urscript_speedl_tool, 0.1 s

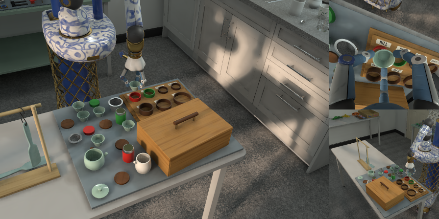R -86 873 1222, 0 100 0, 95 0 30, 49, tips 0 -33 146, 28 16 146, -27 16 146. Base. Camera 979, 4 64 77, 100 -6 0

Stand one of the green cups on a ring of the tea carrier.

speedl(in_tool([0.019, 0.242, 0.023, -0.02, 0.00, 0.07]), a=5)
rq_move(194)
set_thumb([0.000, 0.000, 0.000])
set_index([0.000, 0.000, 0.000])
set_middle([0.000, 0.000, 0.000])
set_base([0.000, 0.000, 0.00])
